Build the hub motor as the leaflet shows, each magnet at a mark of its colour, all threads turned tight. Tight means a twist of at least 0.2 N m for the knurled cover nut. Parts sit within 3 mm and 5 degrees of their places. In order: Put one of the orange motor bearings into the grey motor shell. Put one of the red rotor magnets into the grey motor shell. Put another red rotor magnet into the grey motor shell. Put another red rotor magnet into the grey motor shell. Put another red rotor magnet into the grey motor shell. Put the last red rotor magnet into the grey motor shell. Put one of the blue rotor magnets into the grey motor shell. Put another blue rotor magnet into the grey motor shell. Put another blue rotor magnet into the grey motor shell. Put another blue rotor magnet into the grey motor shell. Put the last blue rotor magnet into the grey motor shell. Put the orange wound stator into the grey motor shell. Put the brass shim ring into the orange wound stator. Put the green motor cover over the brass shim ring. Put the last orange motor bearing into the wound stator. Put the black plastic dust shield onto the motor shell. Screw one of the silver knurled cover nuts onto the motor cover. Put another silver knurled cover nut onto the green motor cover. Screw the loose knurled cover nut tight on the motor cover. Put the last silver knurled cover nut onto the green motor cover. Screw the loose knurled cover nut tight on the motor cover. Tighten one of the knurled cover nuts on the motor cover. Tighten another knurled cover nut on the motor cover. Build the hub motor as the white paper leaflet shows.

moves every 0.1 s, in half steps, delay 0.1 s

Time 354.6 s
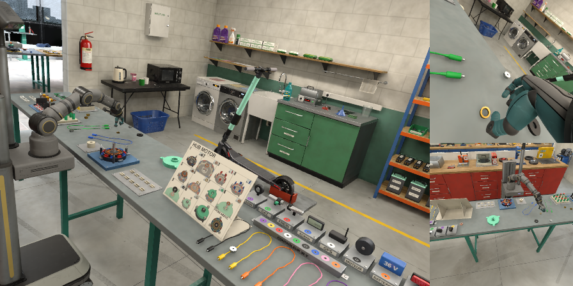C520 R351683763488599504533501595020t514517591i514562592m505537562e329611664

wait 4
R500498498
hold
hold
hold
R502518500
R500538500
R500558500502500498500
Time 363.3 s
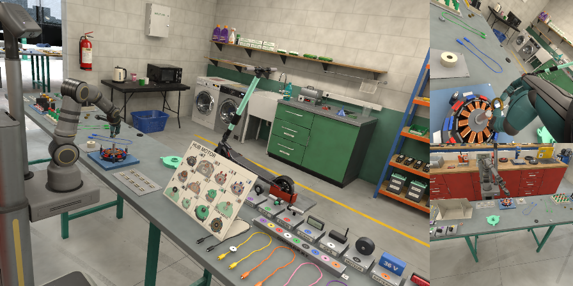C520 R379660650488599502516500599010t514523591i515553592m505538554e368578555

R510538499
R512550499t501504498
R510550499
R506540498
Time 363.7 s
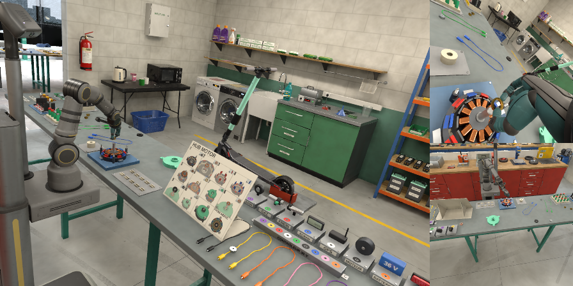C520 R380665650488599502516500599010t514523591i515553592m505538554e371579557

R502532498
R502528498
R502528498
R502532500
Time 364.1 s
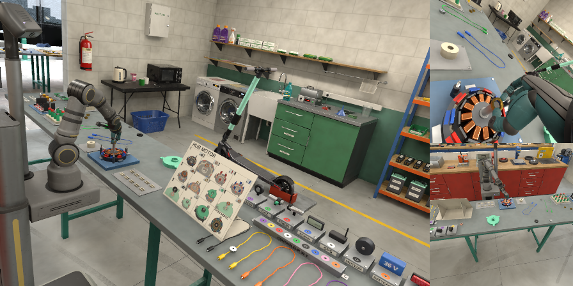C520 R380670650488599502516500599010t514523591i515553592m505538554e374580559

R502538500
R502542500
R502544500
R502538500
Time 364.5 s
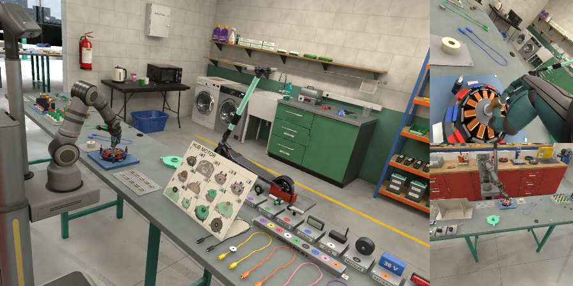C520 R380676650488599502516500599010t514523591i515553592m505538554e376581562

R502530498
R502520498
hold
hold
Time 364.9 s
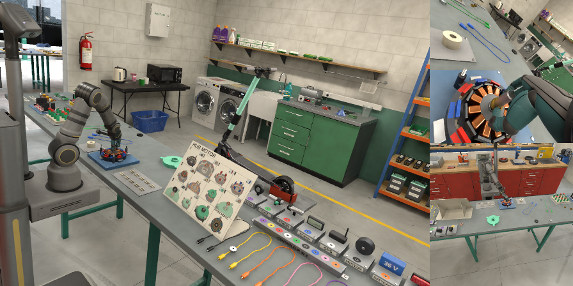C520 R380681650488599502516500599010t515523591i515553592m505538554e378583564

hold
hold
Rt499503498i500496499
Rt500501500i500499500
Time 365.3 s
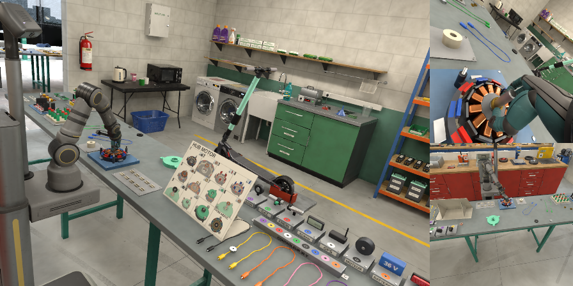C520 R380681650488599502516500599010t515523591i515553592m505538554e378583565

Rt500499500i500501500
Rt500498500
Rt500497500i500502500
Rt500497500i500503500
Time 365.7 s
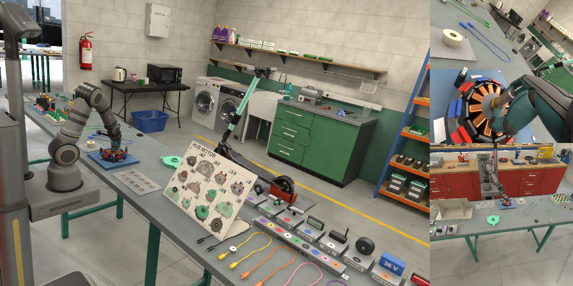C520 R381681650488599502516500599012t514522591i515555592m505538554e378583565

Rt499494500i499507499m500500501
Rt499496500m500499504
Rm500499506
Rm500499506
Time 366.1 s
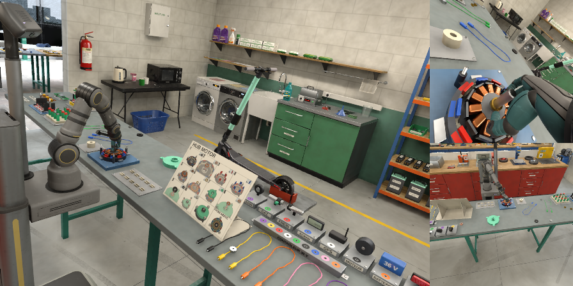C520 R381681650488599502516500599020t514517591i514561591m505537558e378583565

R502494500
R502472500m500500502
R502444500
R500414500m500500501
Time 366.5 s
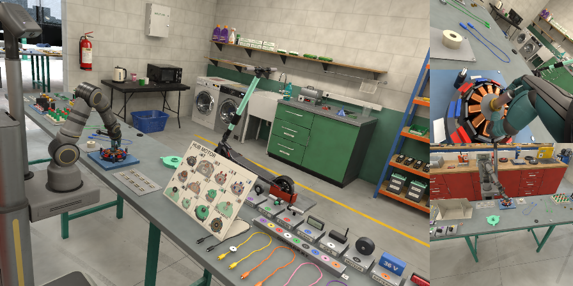C520 R381678650488599502516500599020t514517591i514562591m505536562e377582563

R500394500
R500394498
R500406498
R500436498
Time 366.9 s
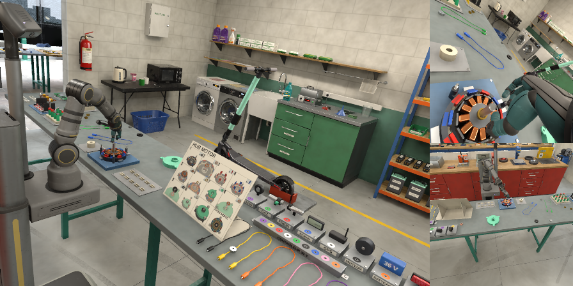C520 R380663650488599502516500599020t514517591i514562591m505536562e370578556

hold
hold
hold
hold
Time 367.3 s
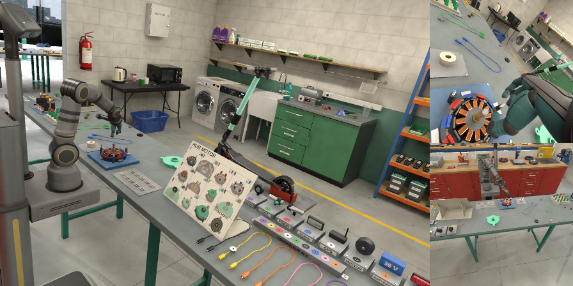C520 R380659650488599502516500599020t514517591i514562591m505536562e368578554

hold
hold
hold
R504500502
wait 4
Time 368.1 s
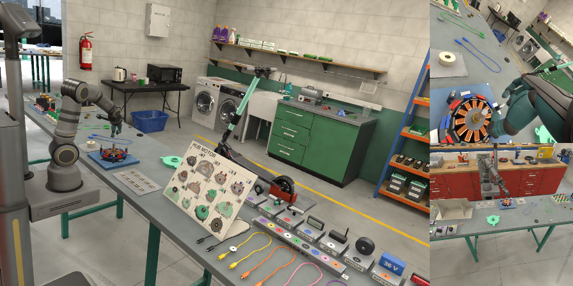C520 R381659650488599502516500599020t514517591i514562591m505536562e368578555

hold
Rt500499503i500503505m500500504
Rt501492510i500512512m499504519
Rt500481513i502521513m498523536
Rt500477509i503522507m499544537
Rt500482503i502512501m499544523
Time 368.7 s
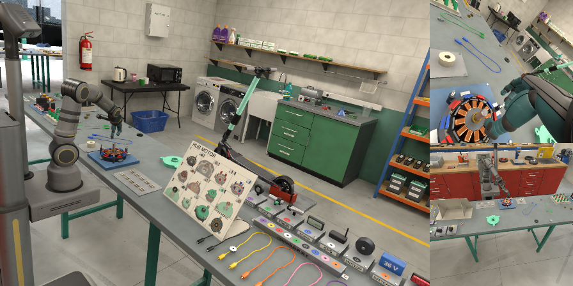C520 R381659650488599502516500599057t514500604i515584605m504556599e368578555

Rt499491500i503506499m500532507
Rt499496499m500516500
hold
R506500500500502500500t499503501i500494501m500498499
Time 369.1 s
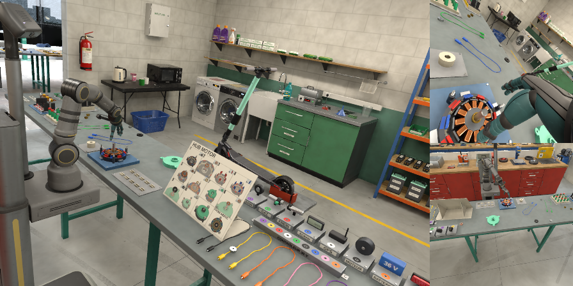C520 R381659650488599502516500599081t513491604i518589604m503588606e368578555

R528500503500506498500t500508501i500488501m500490500
R556500509500510498500t500508501i500488501m500488500
R595500515500518496500i500495500m500495500
R625500518498524496500t500504500i500497500m500496500
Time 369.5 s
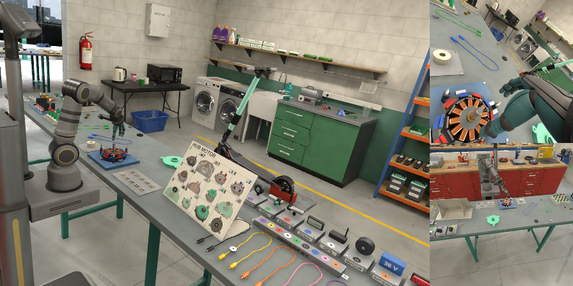C520 R386659651489599502520500598067t513498605i518577605m504578605e371579556

R649498522498528494500t500504500
R659498524498528494500t500501500i500499500m500499500
R661500524498530492500t500505500i500496500m500498500
R663500526498530492500t499500500i501500500m500499500
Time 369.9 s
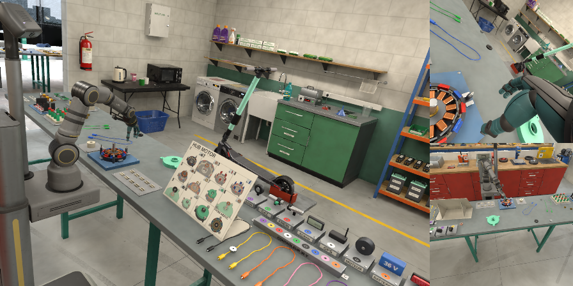C520 R409659655492600503534500594062t513501605i518575605m504576605e379582562

R661500524498530492500t500504500i500497500m500498500
R663500524498530492500t500500499i500502500m500501500
R661500524496530494500t500501500m500501500
R661500526496530494500t500499500i500502500m500501500
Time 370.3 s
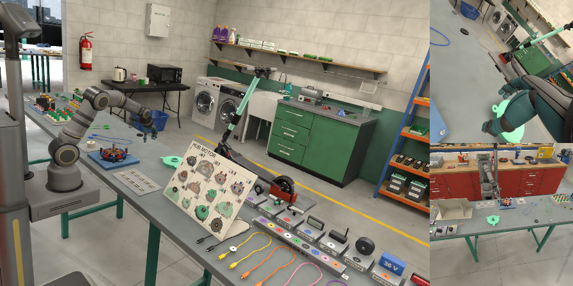C520 R433659659496600502548500588059t513504604i518575605m504576605e387588569

R661504526496530494500
R657512526496528492500
R639540521498526494500
R613570518498522494500
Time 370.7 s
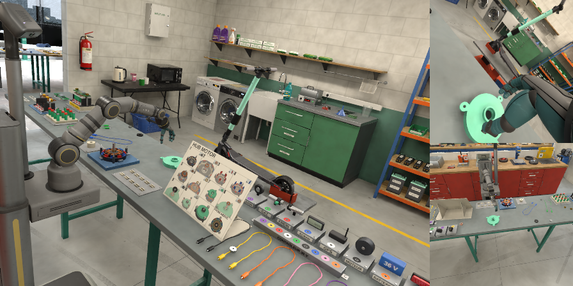C520 R457660663499600500561501579060t513503605i518576605m504576605e397601579

R575588512
R542584506
R518560503
hold
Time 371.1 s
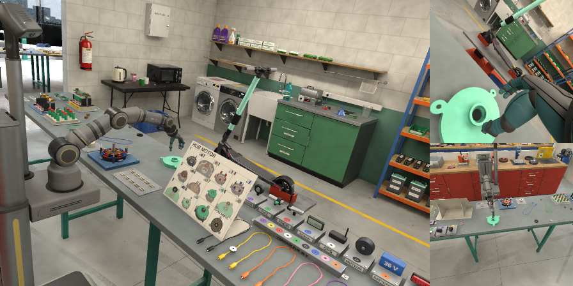C520 R466673665500600500566500576060t513503605i518576605m504576605e402611584

hold
hold
hold
hold
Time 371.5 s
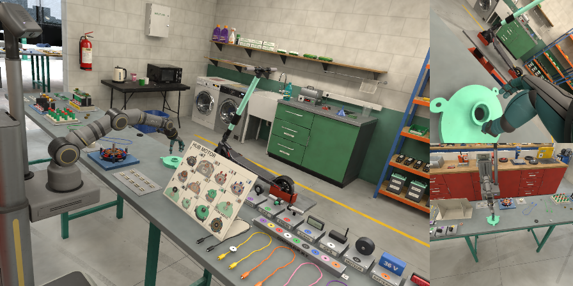C520 R466674665500600500566500576060t513503605i518576605m504576605e402612584

hold
hold
hold
R500498498
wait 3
R498518500
R498536500
R498556500
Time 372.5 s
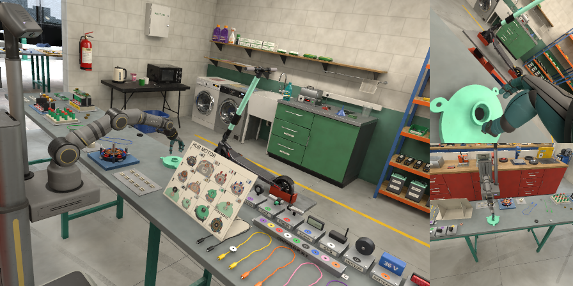C520 R466676665500600500566500576060t513503605i518576605m504576605e402612584

R498562498
R500556498
R500548498
R500530500
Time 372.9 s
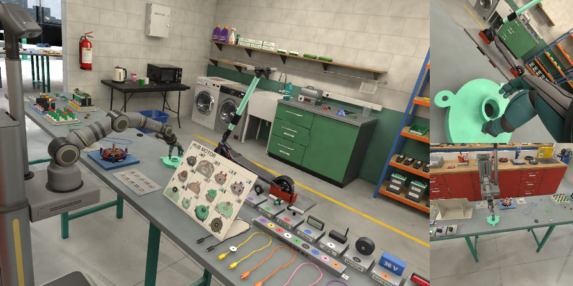C520 R466685665500600500566500576060t513503605i518576605m504576605e403615585

hold
hold
hold
hold
